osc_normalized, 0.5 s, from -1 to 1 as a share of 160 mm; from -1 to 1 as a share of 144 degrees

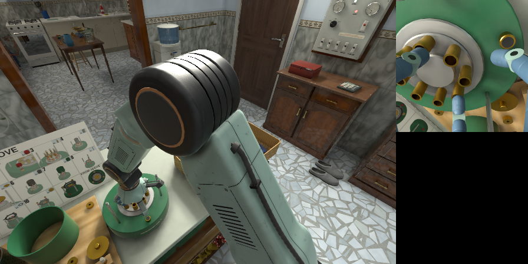R 438 124 926, 13 0 -99, -54 84 -7, 77, tips 0 -50 146, 39 23 146, -41 18 146. Base. Head -39 40. Camera 37 157 1548, 60 -48 -64, -63 -78 0

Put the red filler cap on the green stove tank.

[0.015, -0.074, 0.388, 0.000, 0.002, -0.002, -0.15, 0.000, -0.005, 0.000, 0.035, 0.020, 0.000, -0.042, 0.024, 0.001, 0.000, 0.000, 0.000, 0.000, 0.000]
